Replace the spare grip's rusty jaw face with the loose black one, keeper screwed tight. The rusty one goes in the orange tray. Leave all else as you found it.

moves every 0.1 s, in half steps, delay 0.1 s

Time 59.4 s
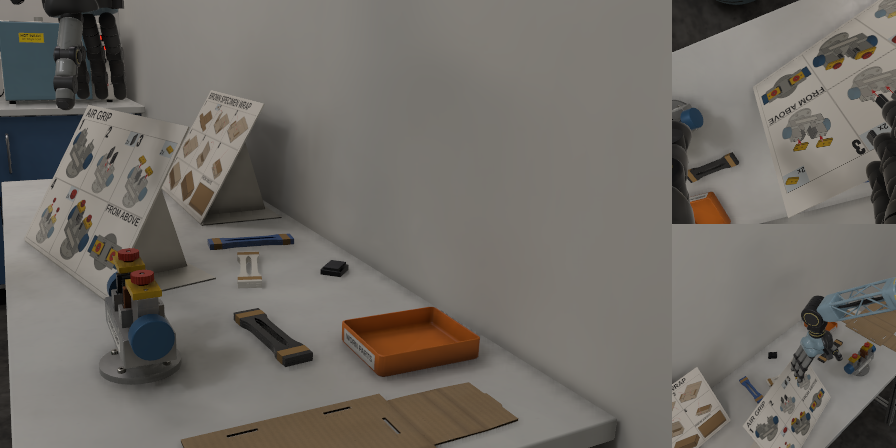C514 R404516514500600500495500600152t500408676i530590678m500590678r470590678e328394445

hold
Ri500503499r500503499
Ri500513494r500513494
Ri500520490r500520490
Ri500527483r500527483
Ri500521485r500521485
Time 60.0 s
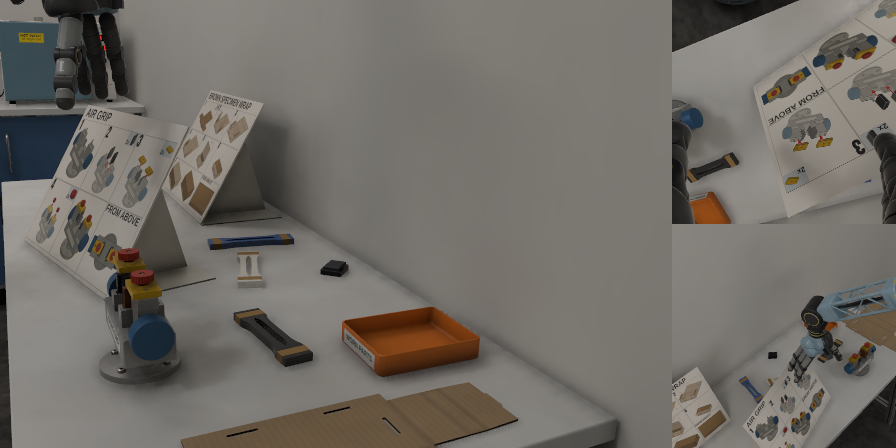C514 R404516514500600500495500600152t500407676i530611668m500590678r470611668e328394445

Ri500513490r500513490
Ri500507494r500507494
hold
hold
R503498490500512500500t500504500m500497500
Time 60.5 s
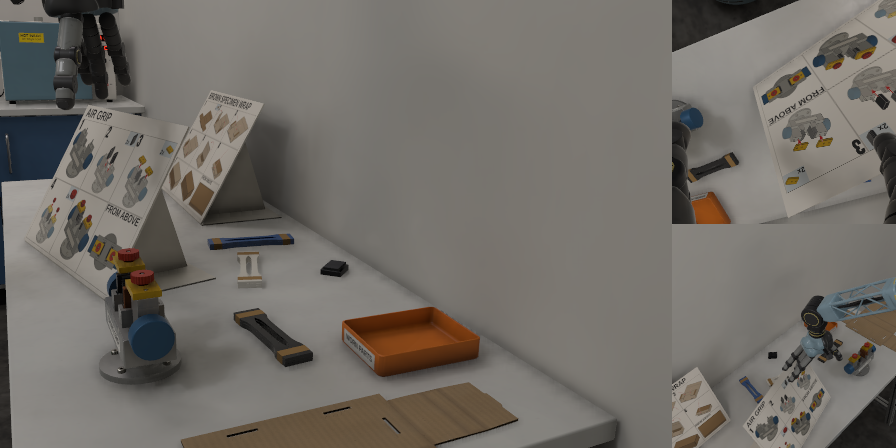C514 R404516514500600500495500600152t500407676i530624657m500590678r470624657e328394445

R511494476500532500500t500507500m500493500
R522492453500558500500t500510500m500490500
R533494429501584498500t500510499m500490499
R540498413501600498500t500509499m500490499
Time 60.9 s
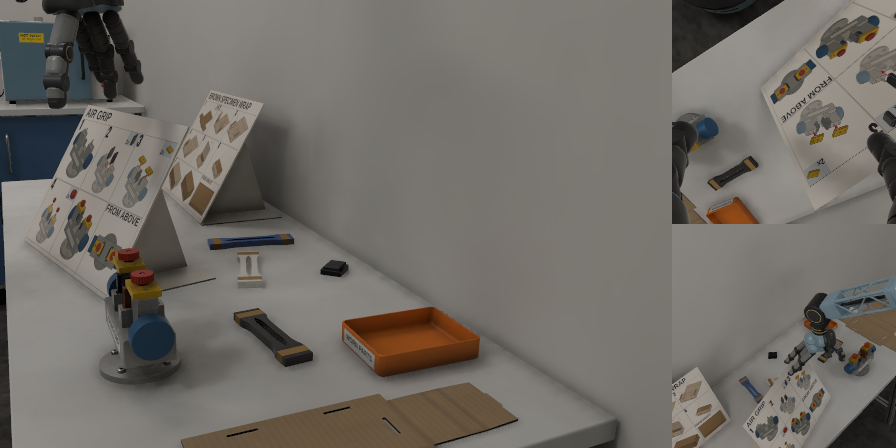C514 R408515507500600500526500596141t500416676i530625657m500581679r470625657e326393443

R543498407503604499500t500508500m500490500
R544500406500604500500t500507500m500490500
R544500406500606500500t500506500m500490500
R544500406499606497500t500507500m500489500
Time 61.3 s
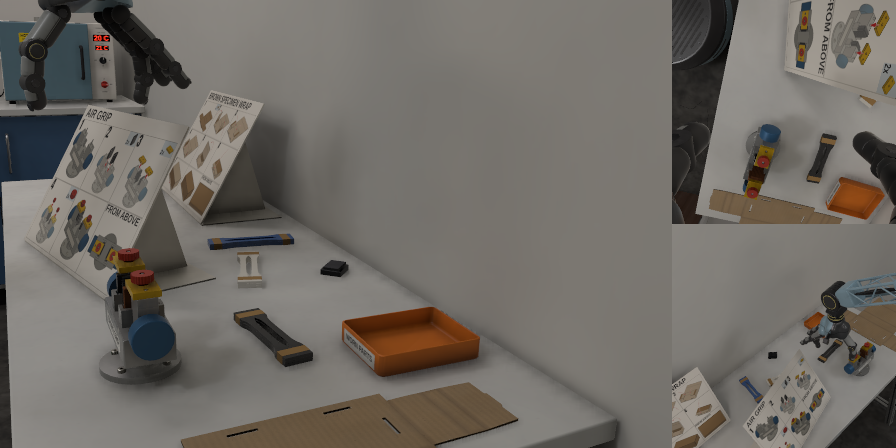C514 R417515487501600501587499549118t500426676i530625657m500568678r470625657e325392441

R544500406499606497500t500507500m500495500
R545500408499604497500t500508499m500495500
R546500407498604499500t500509499
R545500408497604498500t500501500i500499501m500492500r500499501
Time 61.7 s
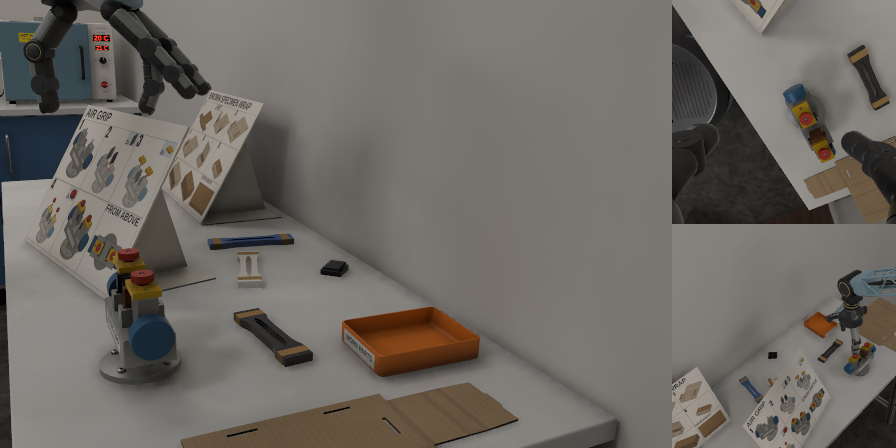C514 R427515467502600500596498472102t500434676i530625657m500560678r470625657e327393440

R544500410497602498500t500513501i500494505m500473498r500494505
R542502414497600498500t500499500i500500501m500501500r500500501
R540506417497600498500t500502500
R536516424497600498500t500500499m500513500
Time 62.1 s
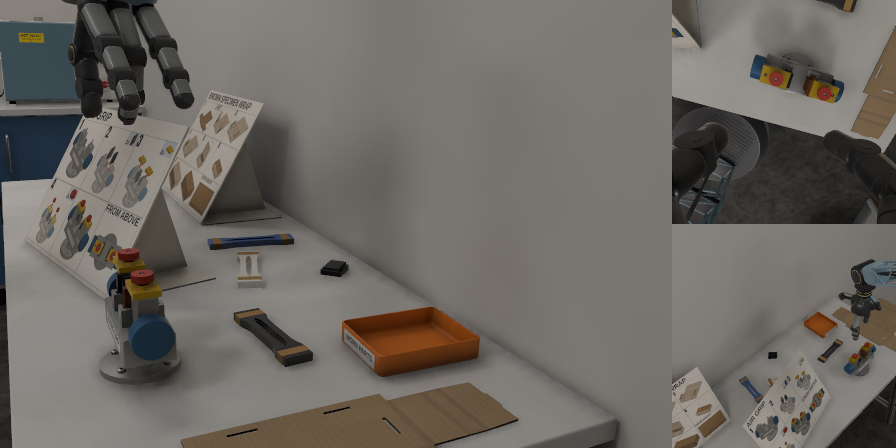C514 R436515447501600497549497413085t500440676i530622659m500549678r470622659e333396440

R528528438498598499500t500501500m500505500
R525542452498596499500i500501499m500502500r500501499
R518556469496594500500
R512566479496592500500
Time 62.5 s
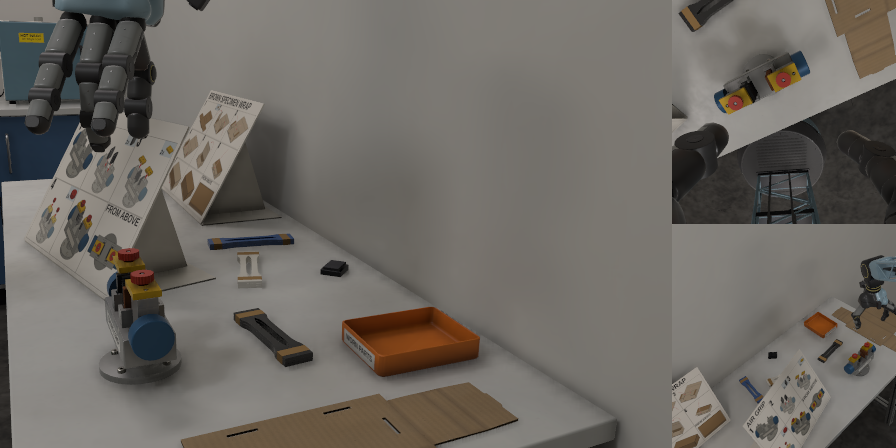C514 R442522435498600496477496403094t500440676i530624657m500558678r470624657e343401443

R506578490498592499500
R501588494498592499500
R500578500497578501500
R499556502497556501500
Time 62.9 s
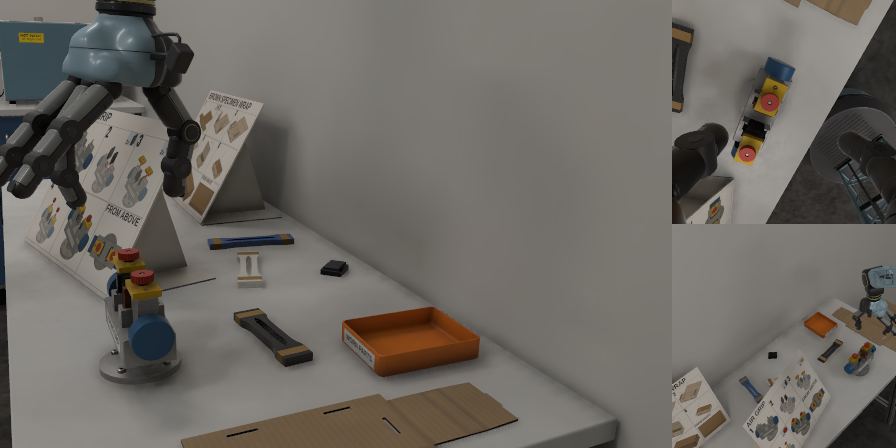C514 R443540433495600497421494440095t500440676i530625657m500558678r470625657e353408449

R500528500498532499500
hold
R500500500
hold
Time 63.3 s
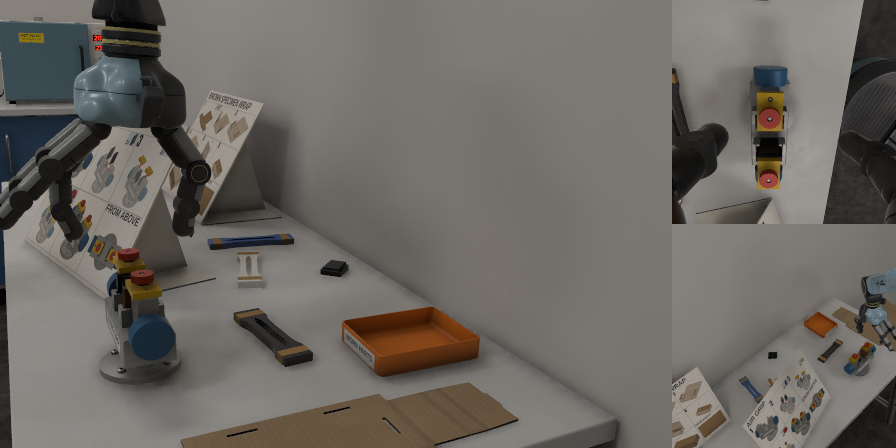C514 R444545433494600497410494457095t500440676i530625657m500558678r470625657e355409451

Rt500501500m500499500
R500504500t500504500m500495500
R502510501t500508500m500492500
R501512503t500511500m500490500
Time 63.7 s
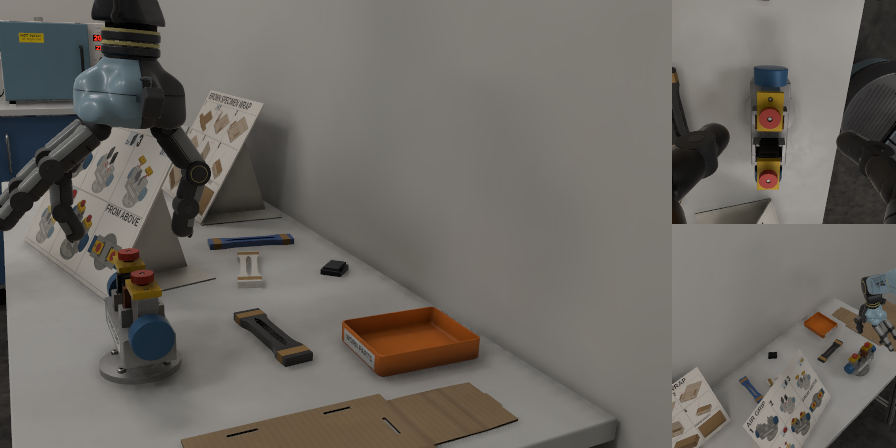C514 R444546433494600497410494457087t500443676i530625657m500554678r470625657e355410451

R501512503t500509499m500489494
R501510503t500508496m500488489
R503512502t500508490m500489485
R503512502t500510486m500490488
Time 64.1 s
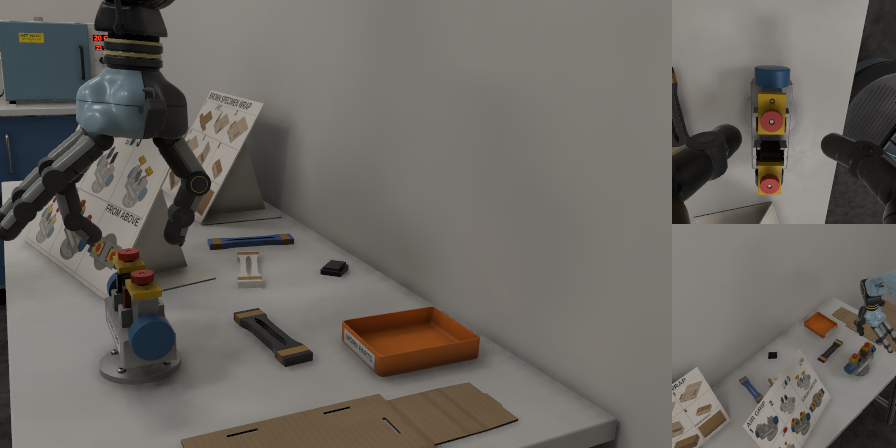C514 R444548434494600497410494457060t500454672i530625657m500538667r470625657e357411452

R501512503t500510486m500491493
R501514503t500510490m500491497
R502516504m500494499
R502516504t500504499m500496500
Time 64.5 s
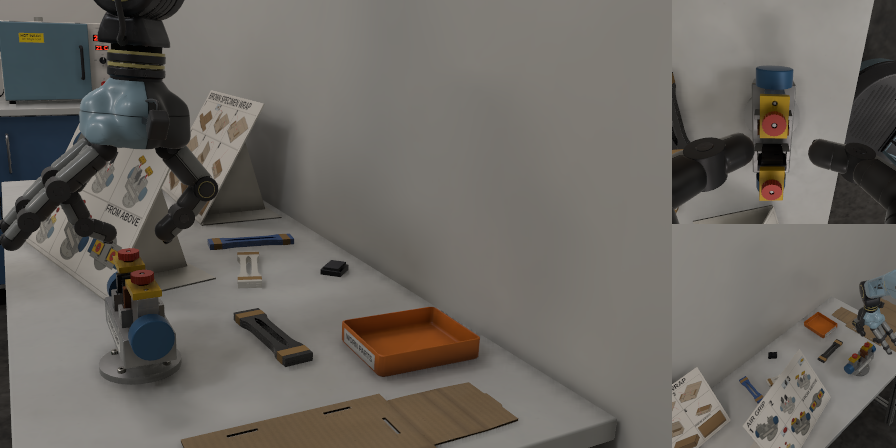C514 R445552434494600497410494457036t500467657i530625657m500527660r470625657e358412452

R502514504t500504501
R501512503t500494504m500498499
R502512501t500504499i500496504m500490497r500496504e508504491
R502512501t500504499i500501500m500499500r500501500e508504491
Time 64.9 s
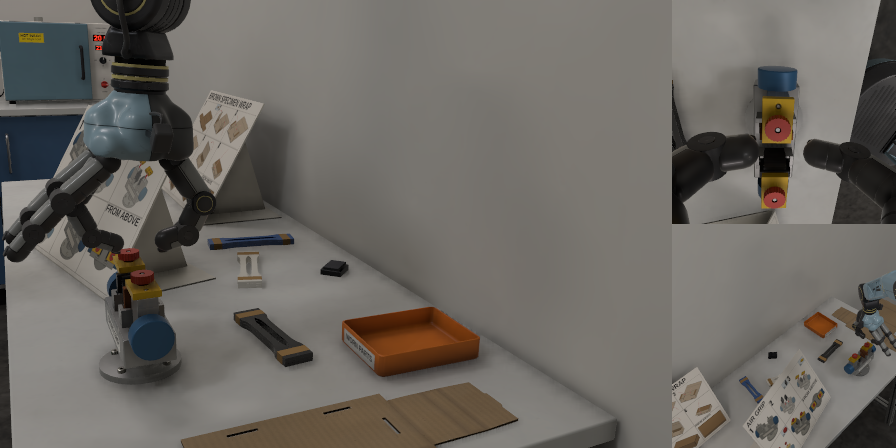C514 R445555435494600497410493457032t500467659i530624657m500523659r470624657e360413452

R502512501t500506498i500499501m500498499r500499501e506504497
R501512503t500503500i500501499m500505501r500501499e506504501
R502512501i500502498m500503501r500502498e506506501
R500510500e504506500
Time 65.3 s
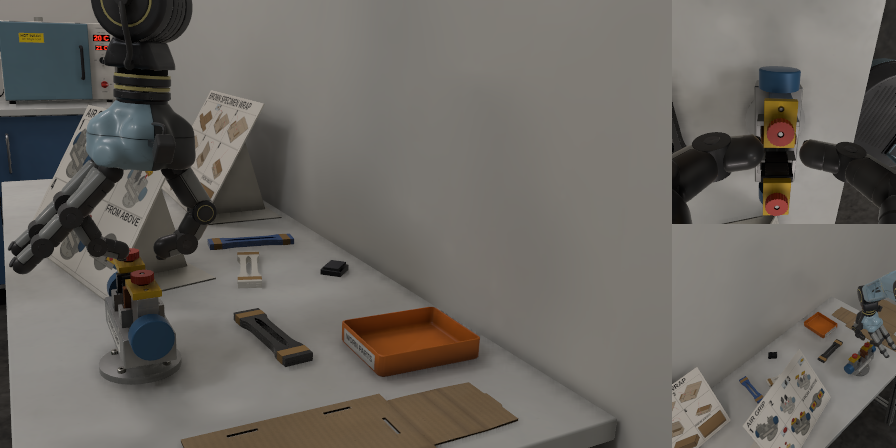C514 R445557435494600497410494457028t500472658i530622659m500524659r470622659e362415452

R500510500e504504500
R500508500e504502500
R500508500e504502500
R500506500e502502501
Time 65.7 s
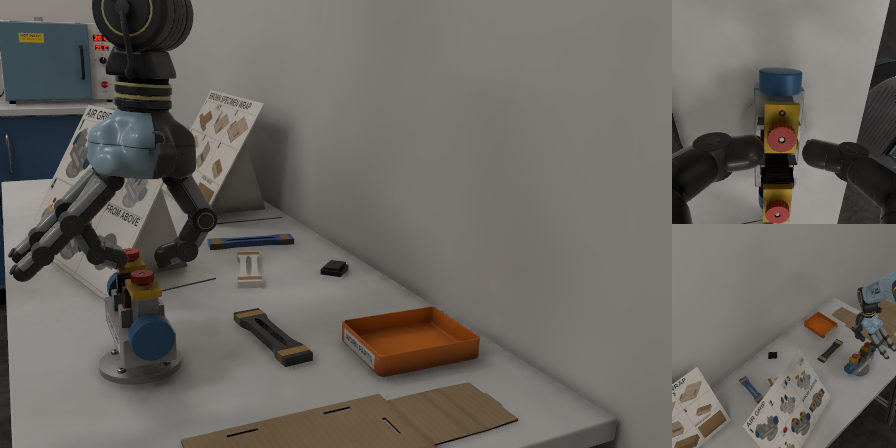C514 R445559435494600497410494457028t500473658i530623659m500524660r470623659e363415452

R500506500e502502501
R500506500e502504501
R500506500e502502501
R500504500e502502501
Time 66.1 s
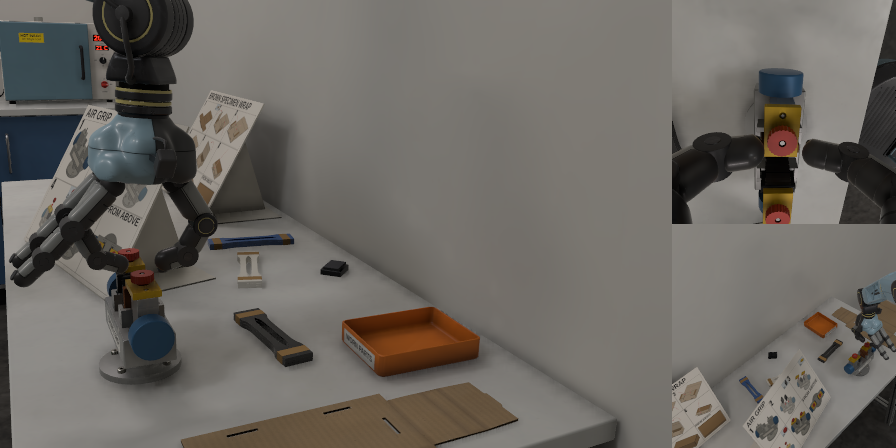C514 R445560435494600497410494457028t500473658i530623659m500524660r470623659e363416452

Re502500501
hold
hold
R490508522503500499500
R486514540
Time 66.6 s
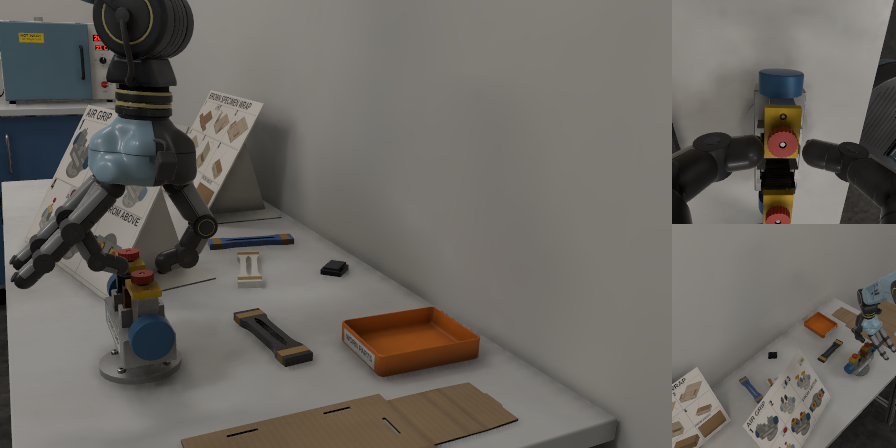C514 R445561435495600497410494457028t500473658i530623659m500524660r470623659e363416452

R510510543
R539502529
R524500502
R492500477
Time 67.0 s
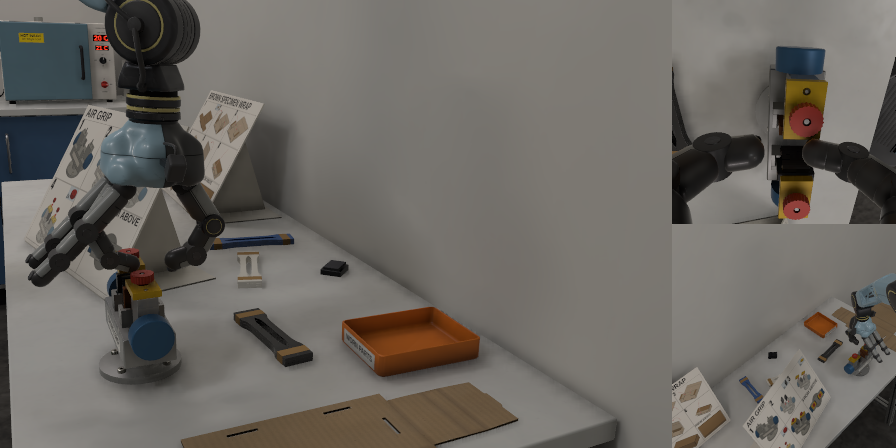C514 R449563443495600498410494457028t500473658i530623659m500524660r470623659e365419455

R483498461
R496500454m500503501
R517500457m500502501
R529500468
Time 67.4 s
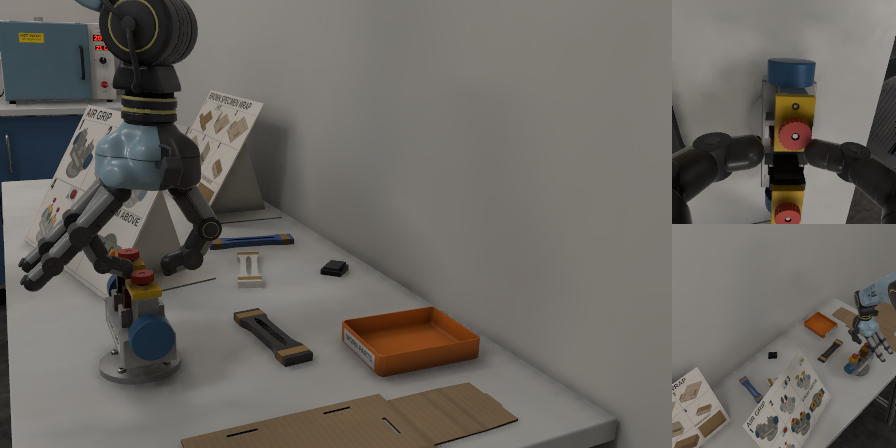C514 R447563436495600498410494457031t500473658i530623659m500527660r470623659e365418452

R537500484m500498500
R536502493m500497500
R503500483m500496499
R463500468m500496499
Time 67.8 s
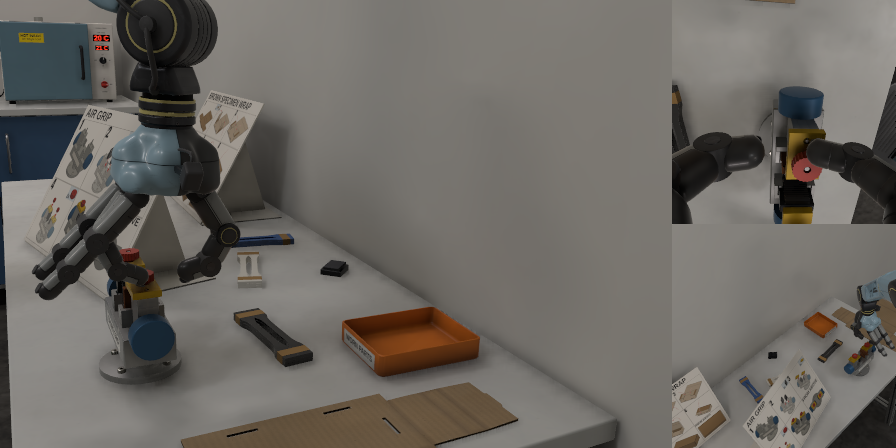C514 R454563433494600498410494457030t500473658i530623659m500526661r470623659e369421450

R436498464m500499499
R436498475
R471498502m500501500
R507500525
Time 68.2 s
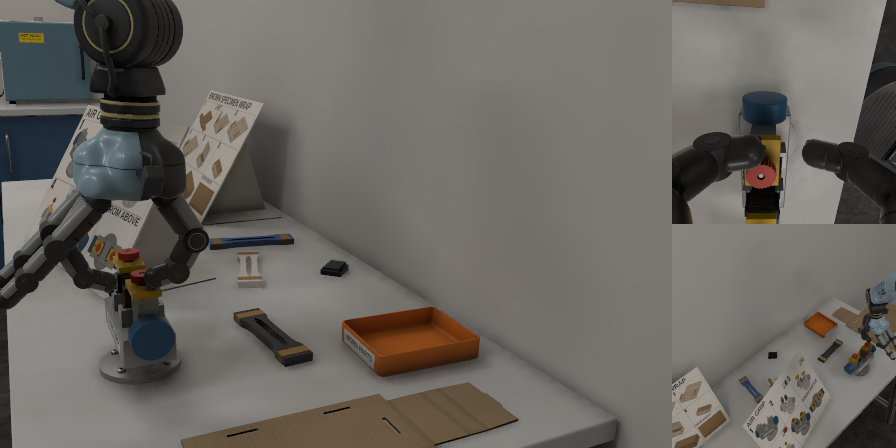C514 R442563427495600498410495457028t500473658i530623659m500525660r470623658e363415448

R517502539
R505502549
R482502547
R466504540
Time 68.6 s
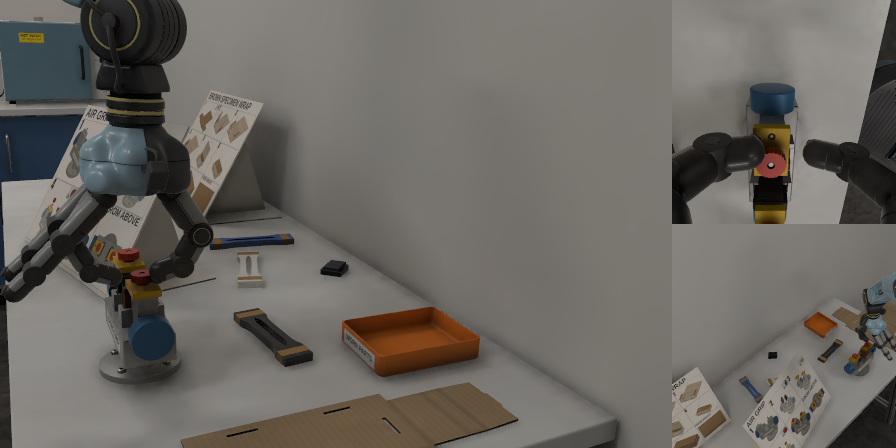C514 R444562434495600498410495457030t500471658i530623659m500525660r470623658e363416452

R458502518t500502500
R458502506
R494500515t500504499
R539500529
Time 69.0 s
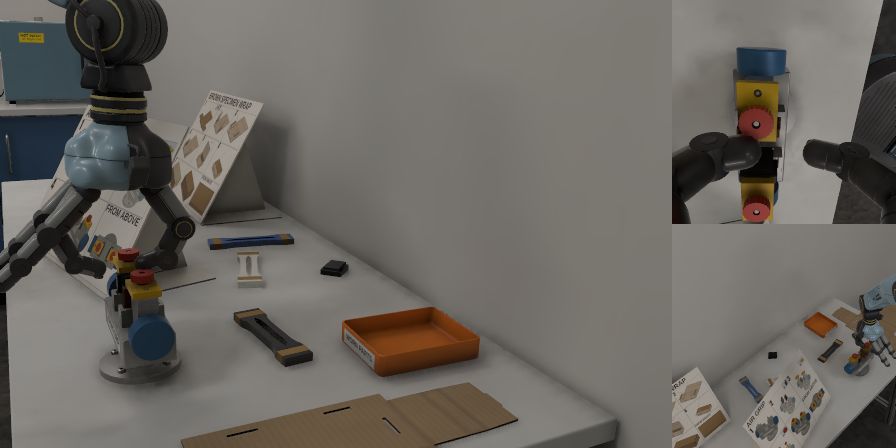C514 R437562438495600498410495456030t500471658i530623658m500525660r470623658e359413454

R566500533t500501500
R563500522
R528500495500500500500e517514494
R493500475e499494481
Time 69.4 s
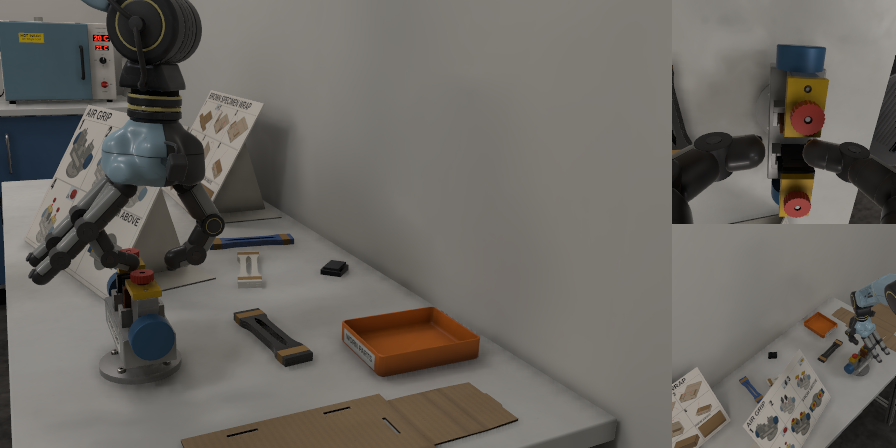C514 R449562443494600498410494456028t500473658i530623658m500525660r470623658e365419456

R484498463
R496500454m500503502
R515502453m500502502
R529502466
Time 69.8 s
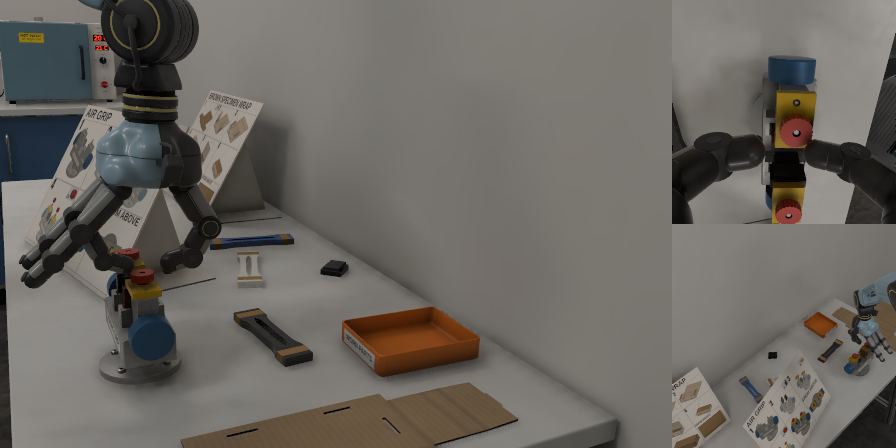C514 R447562436495600498410494457030t500473658i530623658m500527660r470623658e365418452

R537500487
R535500495m500498500
R501502482m500497500
R461500467m500498500
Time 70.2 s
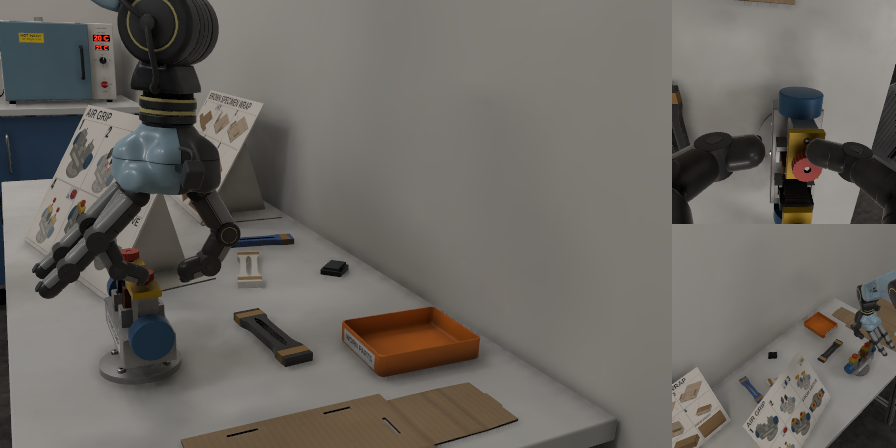C514 R454562433494600498410494456029t500473658i530623658m500526661r470623658e369421451

R437498465m500499499
R436498475
R470500504
R506498526
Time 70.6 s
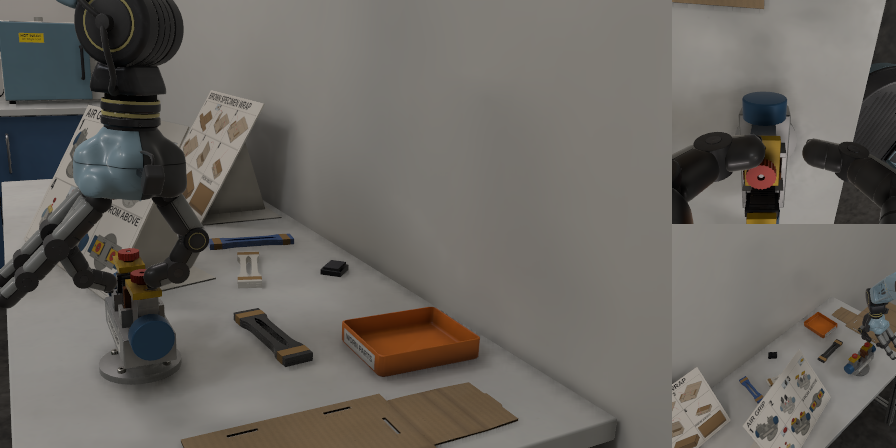C514 R442562427495600498410495456028t500473658i530623658m500525660r470623658e363415448

R518500542
R505502549t500499500
R482502547
R466502536
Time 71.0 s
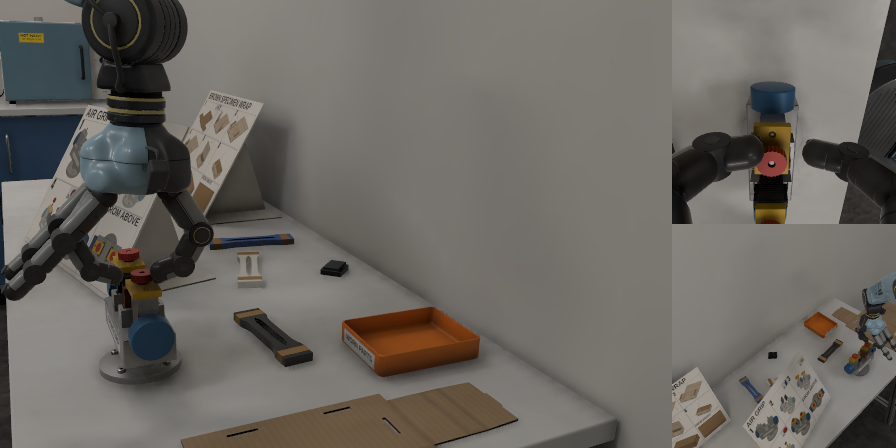C514 R444562434495600498410495457030t500471658i530623658m500525660r470623658e363416452

R458500518
R458502506t500504499
R494502515t500505498
R541500530t500504499
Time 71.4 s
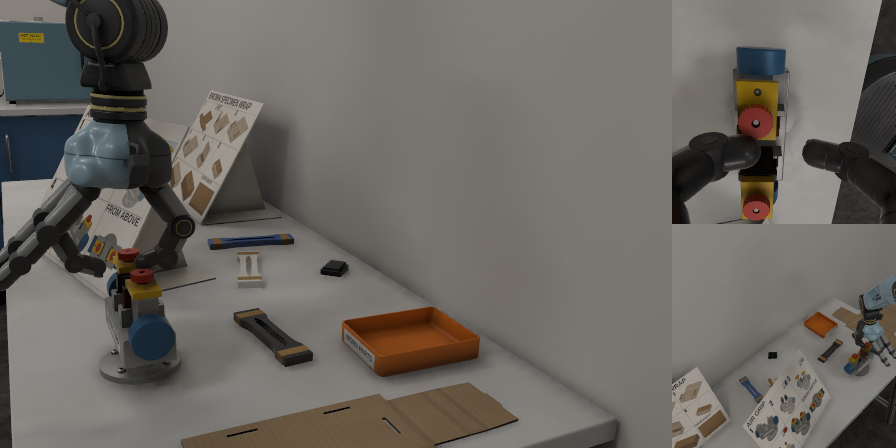C514 R437562438495600498410495456029t500472658i530623658m500525660r470623658e359413454

R566502533t500501500
R563502519e535532504
R528498495t500499500
R493498475
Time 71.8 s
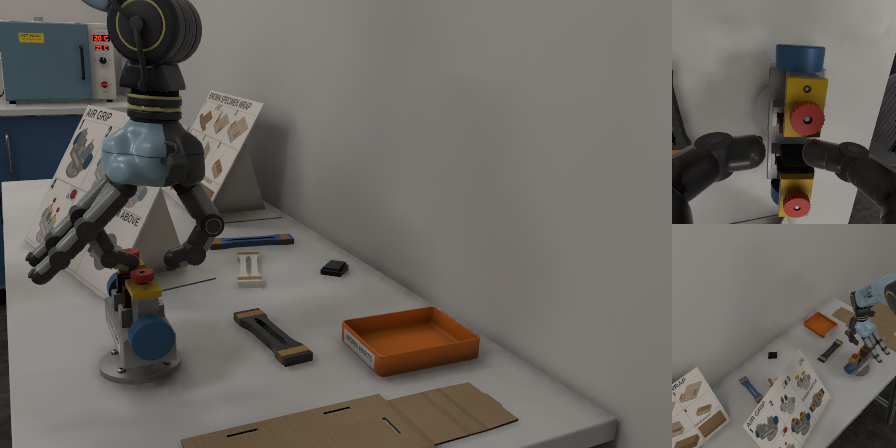C514 R449562443494600498410494457028t500473658i530623658m500525660r470623658e365419456

R485498462
R496500454m500502501
R516502456m500501501
R527500469
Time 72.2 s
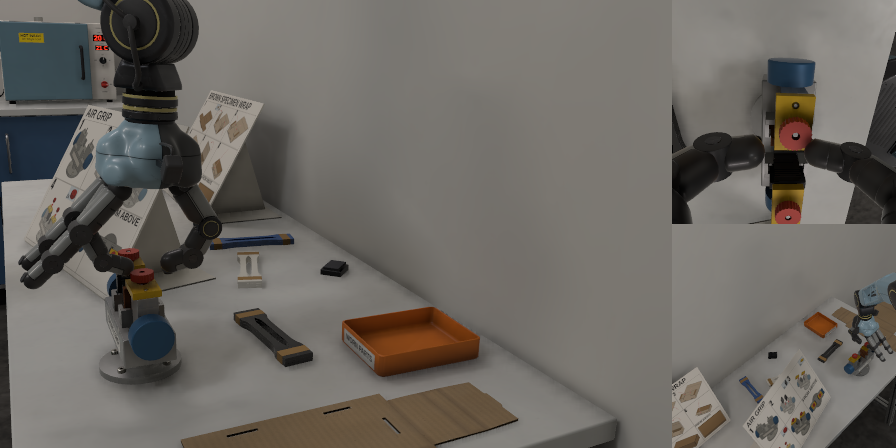C514 R447562436494600498410494457030t500473658i530623658m500527660r470623658e365418452

R537500487
R536500493
R503502483m500496499
R463500468
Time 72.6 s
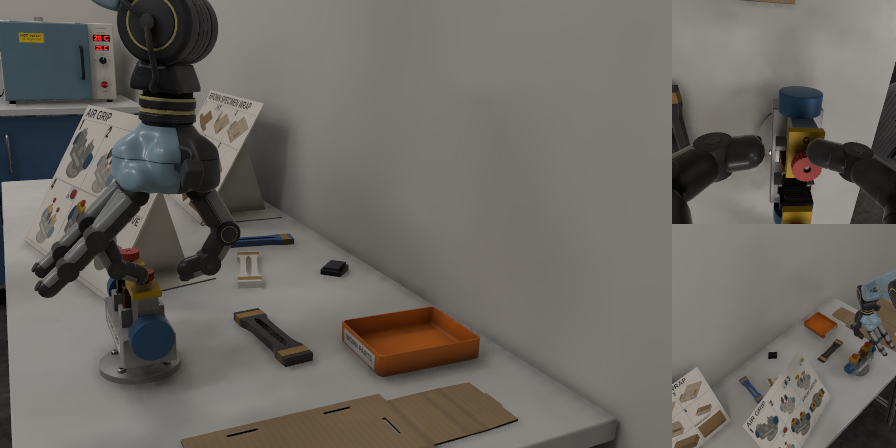C514 R454562433494600498410494457030t500473658i530623658m500526661r470623658e369421451

R436498464
R436498475
R471500502m500501500
R507500525
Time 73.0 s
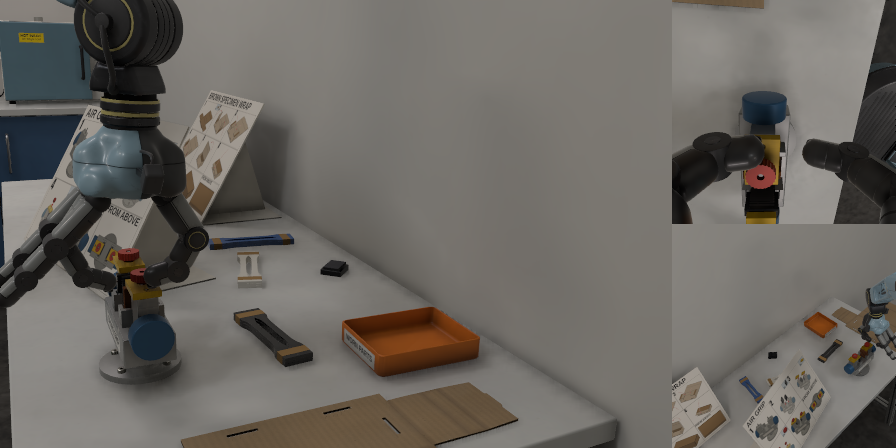C514 R442562427495600498410495456029t500473658i530623658m500525660r470623658e363415448

R516500541
R505500549
R482500547t500500501
R467502534m500499500
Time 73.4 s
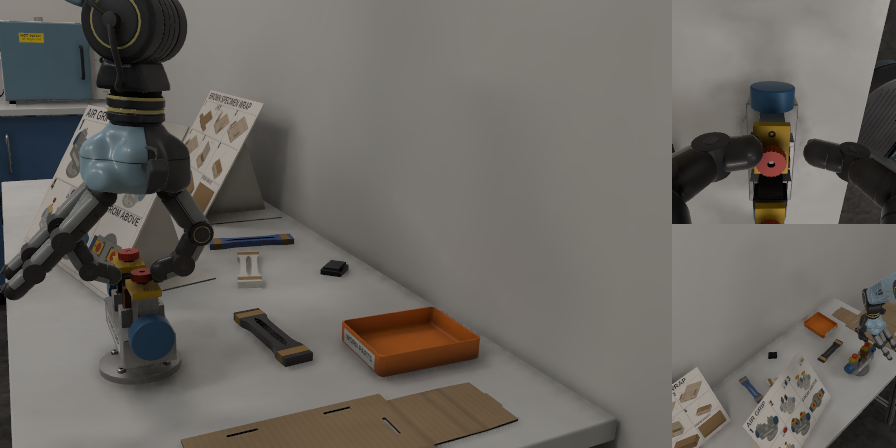C514 R444562434495600498410494457031t500471658i530623658m500526660r470623658e363416452

R458502518t500503500
R458502506
R498502508t500505499
R544498511t500504499
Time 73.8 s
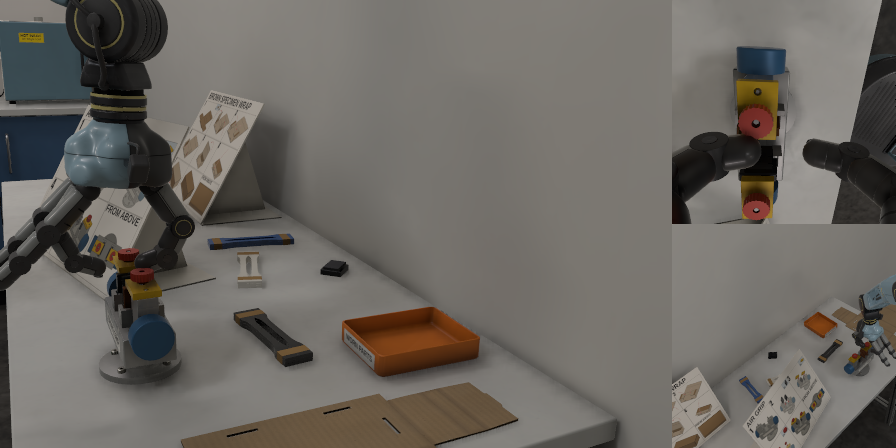C514 R437562438495600498410495456029t500472659i530623658m500525660r470623658e359413454

R551494495t500501499
R531488474e515508481
R512488475t500499500
R503496490
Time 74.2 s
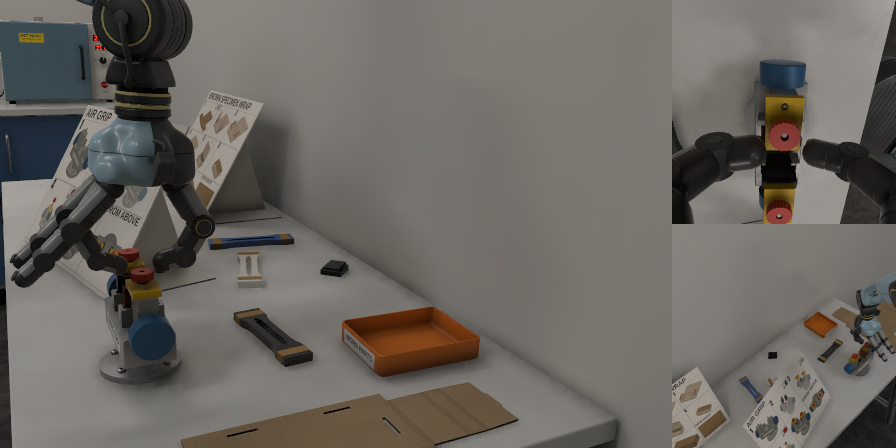C514 R445560435494600498410494457027t500474658i530623658m500525660r470623658e363416452

hold
hold
R489506519
R485514542
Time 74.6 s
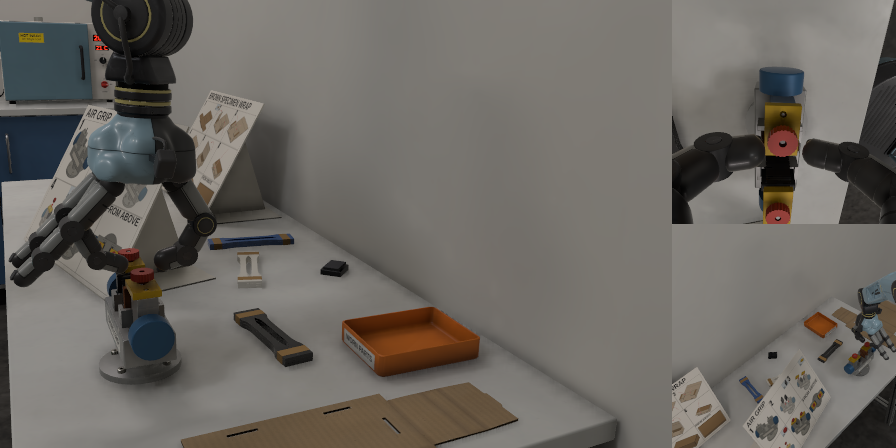C514 R445560435495600498410494457028t500473658i530623658m500525660r470623658e363416452

R513510546
R542502531
R529502502
R494502478
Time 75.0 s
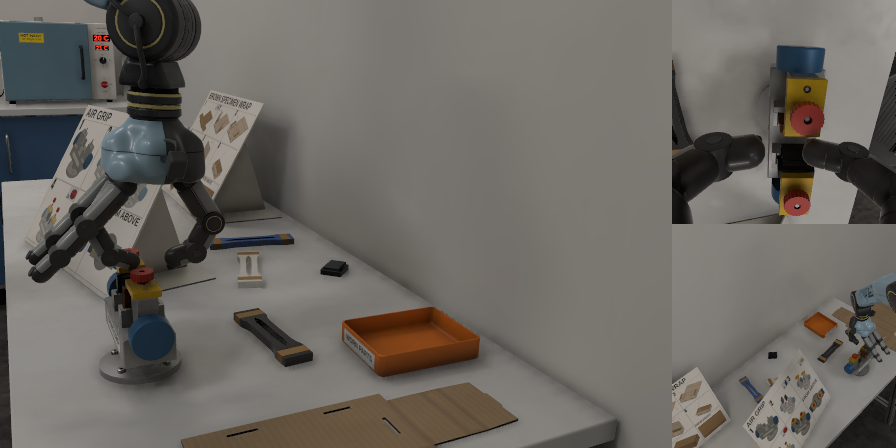C514 R449562443494600498410494457028t500473658i530623658m500525660r470623658e365419456

R482498462m500501500
R496498454
R517502454
R531502465m500499500
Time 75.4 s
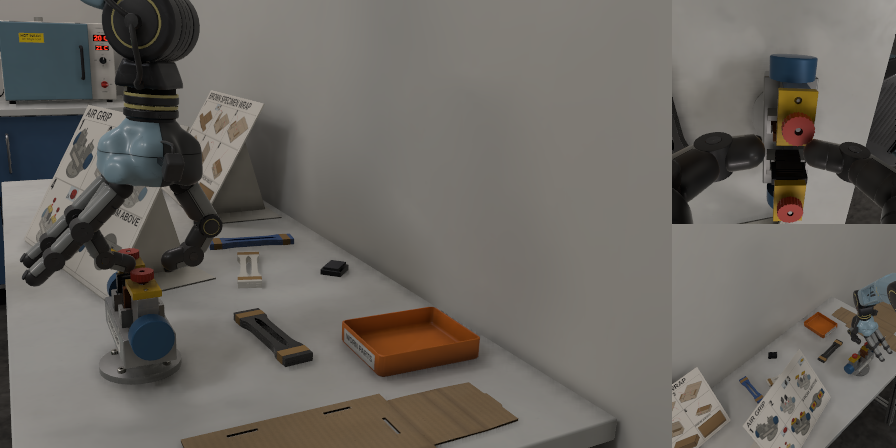C514 R447562437495600498410494457031t500473658i530623658m500528660r470623658e365418453

R538502485m500497500
R537502496
R503502483m500494499
R461500467m500494498
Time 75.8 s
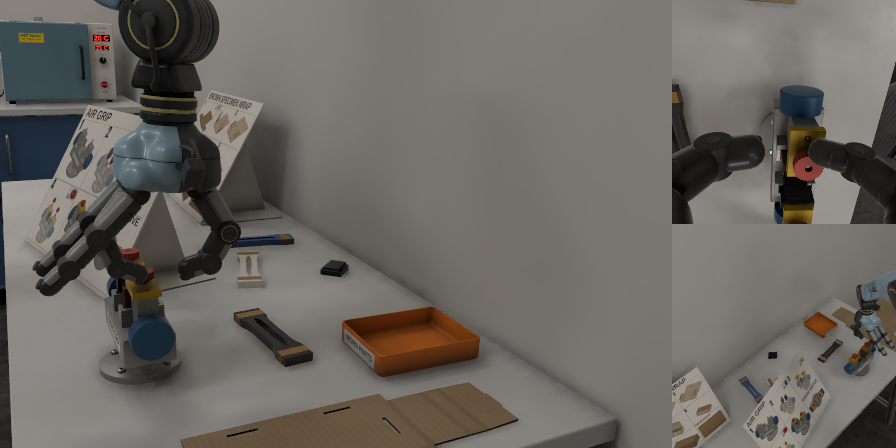C514 R454562433494600498410494457031t500473658i530623658m500527661r470623658e369421451

R434498463m500498499
R434498474
R471500502m500501500
R509500526
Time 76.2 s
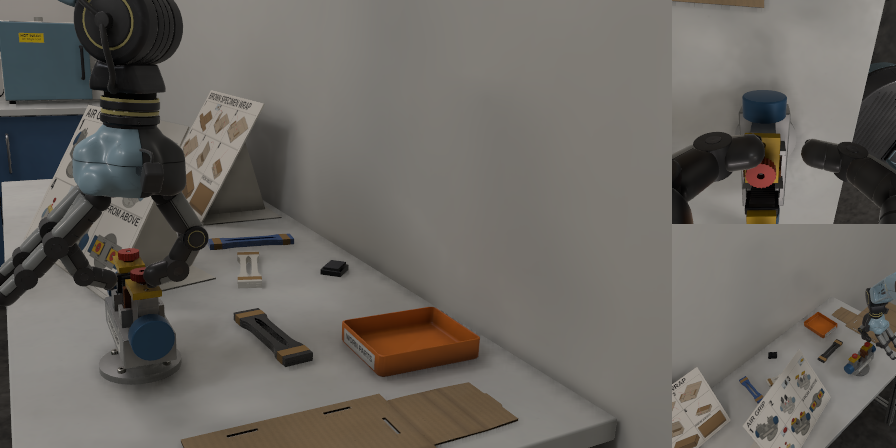C514 R442562427495600498410495457028t500473658i530623658m500524660r470623658e363415449

R518500542
R504500550
R481502549t500499500
R466502536
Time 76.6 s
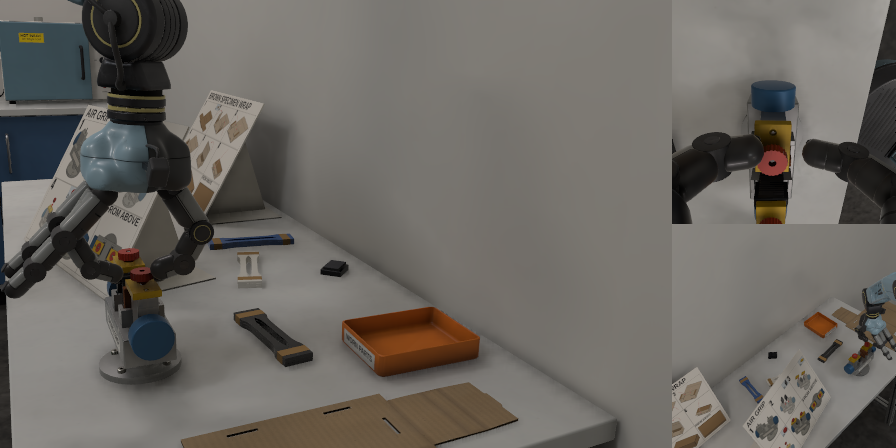C514 R444562434495600498410495457030t500471658i530623658m500525660r470623658e362416453

R459502516t500502499e477480501
R460500505
R498500515t500503499
R542500531
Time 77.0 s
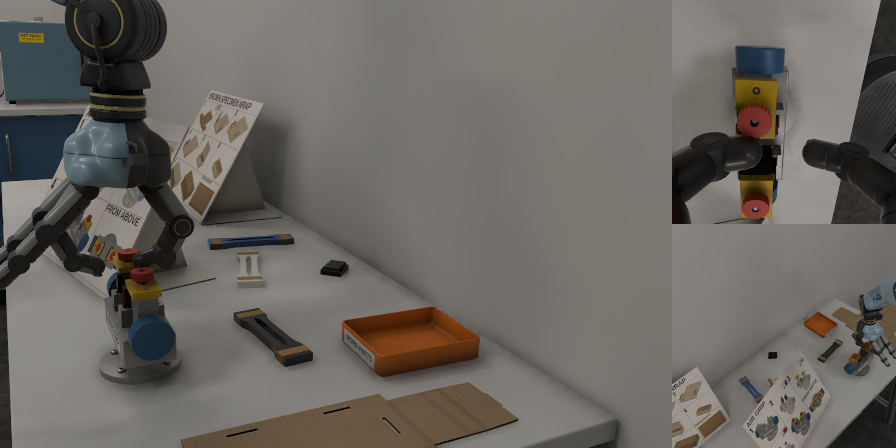C514 R437562438495600498410495457029t500472658i530623658m500525660r470623658e359413453

R566502533t500501500
R564500520
R530498496
R495500476
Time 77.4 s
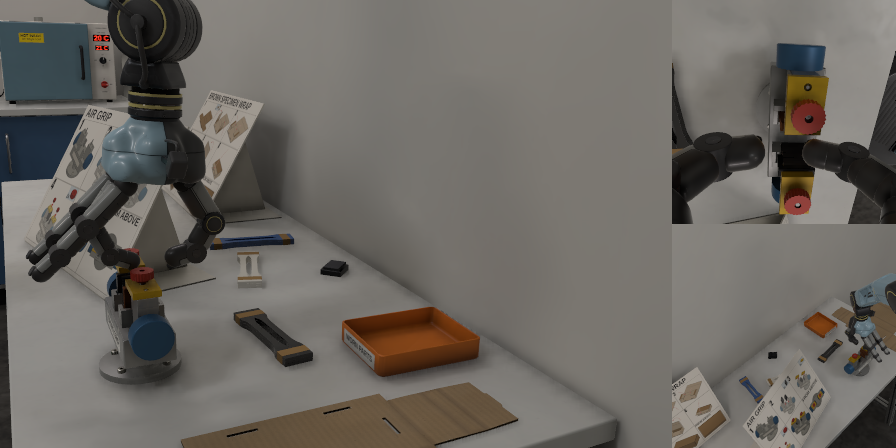C514 R449562443494600498410494457028t500473658i530623658m500525660r470623658e365419456

R484498463
R495500456m500503502
R515502453m500504502
R533504459
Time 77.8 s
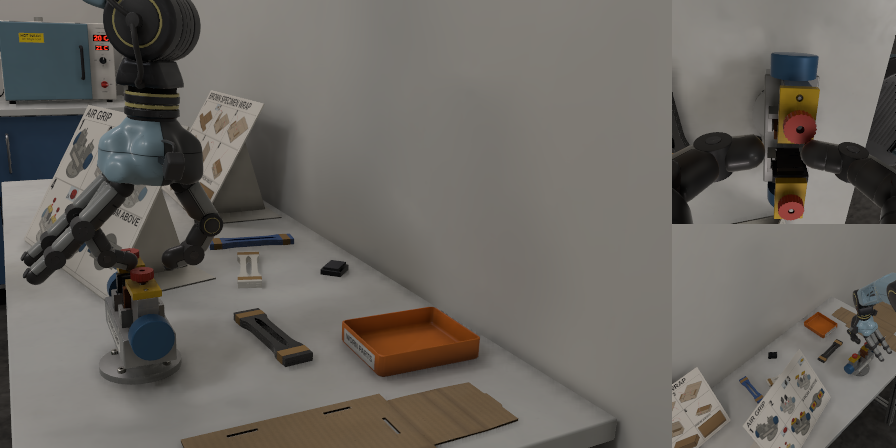C514 R447561438495600497410494457031t500473658i530623658m500527660r470623658e365418453

R540504481m500498501
R536502497m500497500
R498500492m500495499
R456498484
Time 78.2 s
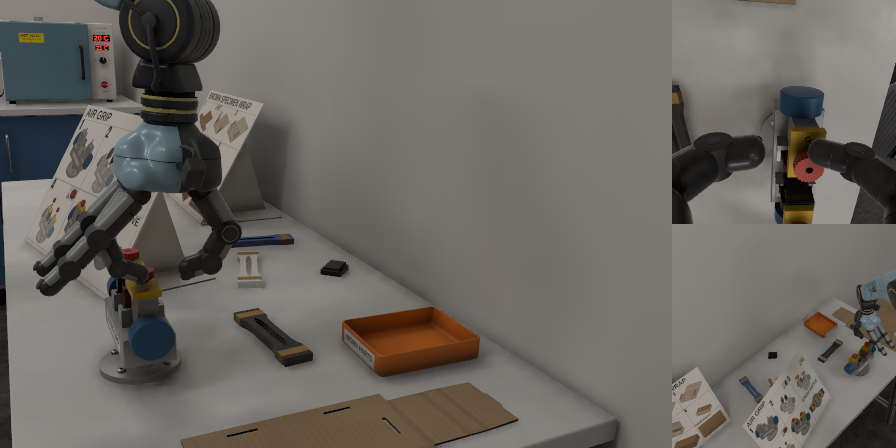C514 R454562433494600498410494457030t500473658i530623658m500527661r470623658e368421451

R451490502
R467484525
R488490525m500500499
hold
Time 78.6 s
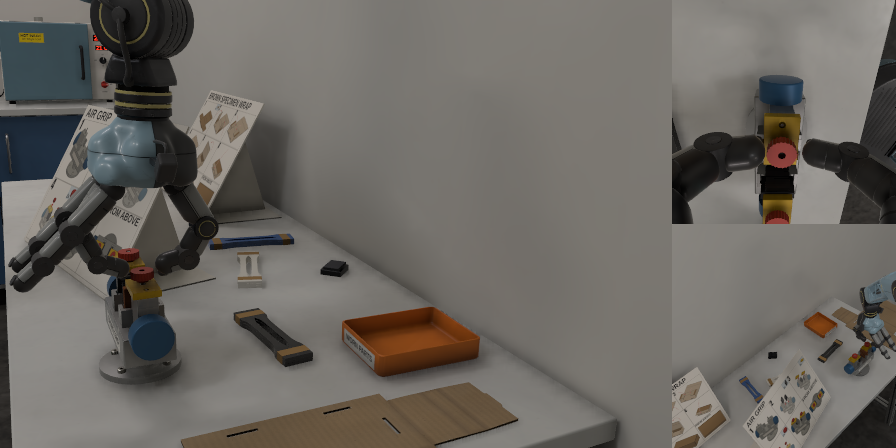C514 R445560435495600498410495456028t500473658i530623658m500524660r470623658e363416453

Rm500501500
hold
R500500500500504500500
R499500497500528500500t500499500
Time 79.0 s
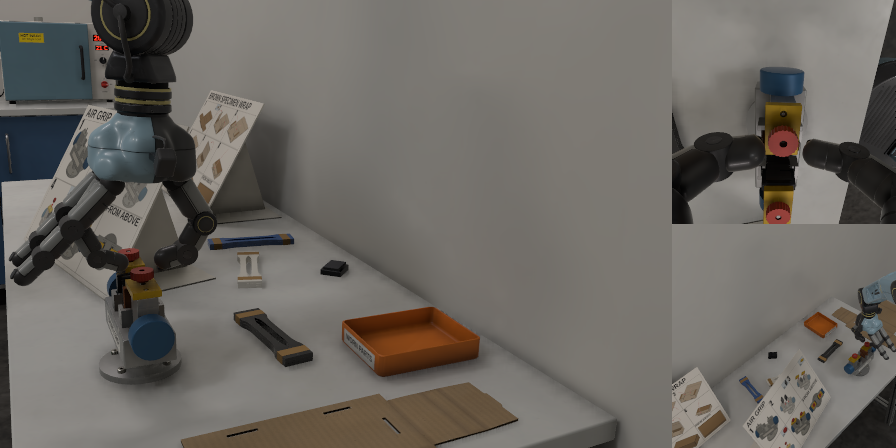C514 R445560435495600498410494457028t500473658i530623658m500525660r470623658e363416453

R500500496499554502500e503506511
R501504498499564502500
R500508500500560500500e507512529
R500506500500536500500e504510525
